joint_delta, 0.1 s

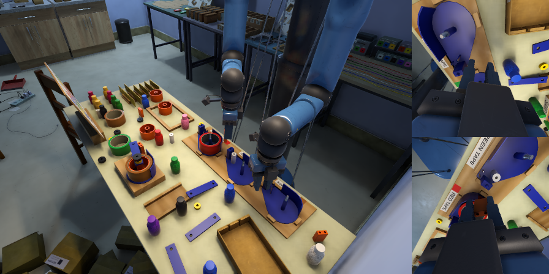R joints -46 3 106 0 -109 -91, 338 49 118, 0 0 -100, 68 73 0, 27. L joints 12 -4 108 0 -104 49, 405 283 92, 0 0 -100, 87 -50 0, 24. Torso joints 780. Base. Camera 829 532 694, -47 -59 -66, -78 62 0

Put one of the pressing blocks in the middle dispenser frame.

R480501495500504431474 B500500500
